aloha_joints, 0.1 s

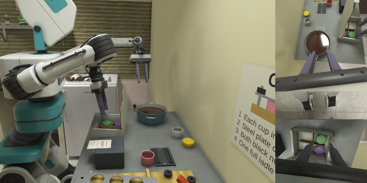R joints 115 8 -104 115 -80 76 -61, 343 5 925, 17 -5 -98, 28 96 0, 57. L joints 116 28 -116 57 -40 80 -65, 594 148 1049, 3 -45 -89, -100 -5 0, 40. Torso joints 317. Base. Camera 305 -942 1306, 22 93 -28, 97 -22 2
[2.031, 0.486, -2.027, 0.990, -0.692, 1.399, -1.126, 0.31, 2.008, 0.145, -1.809, 2.009, -1.398, 1.335, -1.057, 0.44, 0.317, 0.000, 0.000, 0.000]

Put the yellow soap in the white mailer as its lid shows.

[2.030, 0.485, -2.027, 0.989, -0.692, 1.399, -1.126, 0.31, 2.084, 0.182, -1.720, 1.973, -1.291, 1.428, -1.109, 0.58, 0.317, 0.000, 0.000, 0.000]
